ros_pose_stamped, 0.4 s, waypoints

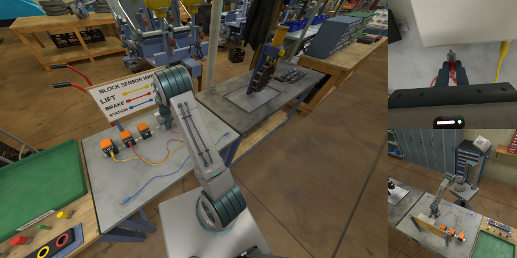R 602 68 62, 0 0 -100, 27 -96 0, 13. Base. Camera -3 122 708, 62 -24 -75, -36 -93 0
pose: {position: {x: 0.6017, y: 0.0682, z: 0.0621}, orientation: {x: 0.991, y: 0.135, z: 0.001, w: 0.001}}
gripper: {position: 0.0128}
base: {forward: 0.0000, left: 0.0000, turn_left: 0.000}

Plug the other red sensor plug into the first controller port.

pose: {position: {x: 0.6128, y: 0.0688, z: 0.0503}, orientation: {x: 0.991, y: 0.132, z: 0.003, w: 0.000}}
gripper: {position: 0.0000}
base: {forward: 0.0003, left: 0.0000, turn_left: -0.001}
